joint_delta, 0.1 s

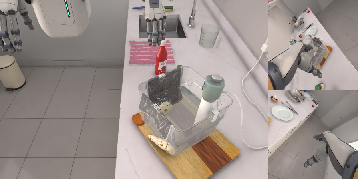R joints 113 9 -77 73 -107 96 -119, 512 24 469, 0 0 -100, 100 0 0, 96, tips 15 -12 123, 21 106 124, 4 106 125, -13 107 122, -28 104 102. L joints -56 65 87 124 88 -85 9, 307 401 341, 0 0 -100, -100 0 0, 96, tips 15 12 123, 21 -106 124, 4 -106 125, -13 -107 122, -28 -104 102. Torso joints 710. Camera 1025 299 730, -72 3 -69, 7 100 -2

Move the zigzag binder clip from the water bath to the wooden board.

R500501497503501497503500 L494487483508489521495500 T511
